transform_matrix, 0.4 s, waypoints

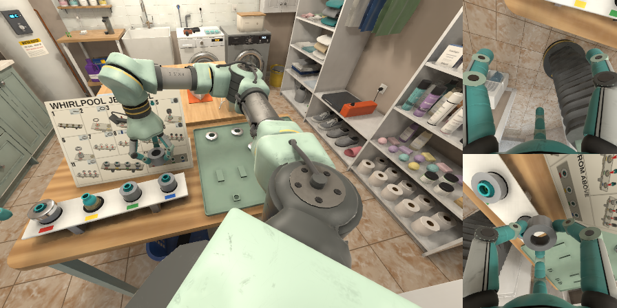R 463 -290 161, 0 0 -100, -23 -97 0, 44, tips 0 -30 146, 27 15 146, -26 15 146. L 483 88 261, 0 0 -100, 0 -100 0, 142, tips 0 82 147, 71 -41 147, -71 -41 147. Base. Head -59 45. Camera 68 -71 557, 36 -61 -71, -86 -51 0
right matrix: 0.973 -0.229 -0.003 0.463 -0.229 -0.973 -0.001 -0.290 -0.003 0.002 -1.000 0.161; gripper: 0.044; thumb: 0.000 -0.030 0.146; index: 0.027 0.015 0.146; middle: -0.026 0.015 0.146
left matrix: 1.000 0.001 -0.002 0.483 0.001 -1.000 0.002 0.088 -0.002 -0.002 -1.000 0.261; gripper: 0.142; thumb: 0.000 0.082 0.147; index: 0.071 -0.041 0.147; middle: -0.071 -0.041 0.147
base: 0.000 0.000 0.000
head: -1.034 0.785

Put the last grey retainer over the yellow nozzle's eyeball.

right matrix: 0.947 0.323 -0.002 0.533 0.323 -0.947 0.002 -0.162 -0.001 -0.002 -1.000 0.155; gripper: 0.029; thumb: 0.000 -0.017 0.142; index: 0.010 0.004 0.139; middle: -0.010 0.005 0.140
